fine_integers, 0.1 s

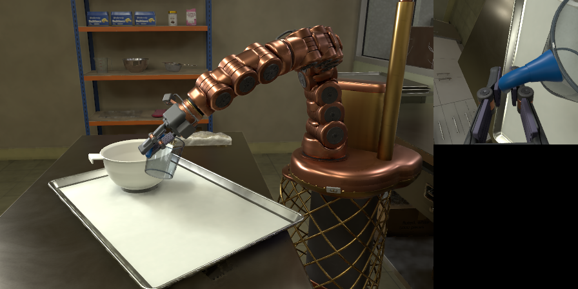R 743 -131 192, 62 -46 -64, -75 -9 -66, 11. Camera 1277 603 488, -70 -65 -30, -68 73 -1
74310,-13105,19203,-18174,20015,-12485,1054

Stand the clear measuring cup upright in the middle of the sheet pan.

74501,-12049,16196,-20132,20359,-12231,22
